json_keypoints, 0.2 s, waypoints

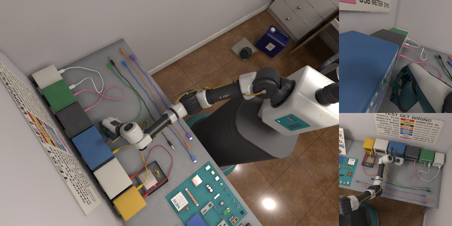R 469 -659 36, 38 -16 -91, -38 -92 0, 2, tips 17 34 106, 18 58 108, 6 45 63, -10 43 55, -22 42 51. Base. Camera 591 -435 1118, -35 0 -94, -51 84 18
{"arm": {"points": [422.9, -639.4, 145.6, 472.9, -648.4, 36.4, 464.4, -668.7, 36.4], "thumb": [16.5, 34.5, 105.9], "index": [18.3, 58.3, 107.8], "middle": [6.3, 44.7, 62.8], "ring": [-9.9, 43.1, 55.3], "little": [-21.9, 41.9, 50.6]}, "base": [0.0, 0.0, 0.000]}

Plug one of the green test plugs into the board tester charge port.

{"arm": {"points": [427.7, -641.5, 146.8, 477.8, -651.3, 37.8, 470.2, -669.8, 37.8], "thumb": [20.5, 51.4, 96.8], "index": [22.3, 41.7, 96.8], "middle": [6.3, 44.6, 62.9], "ring": [-10.2, 43.4, 55.5], "little": [-22.1, 41.9, 51.0]}, "base": [-0.1, 0.0, 0.000]}
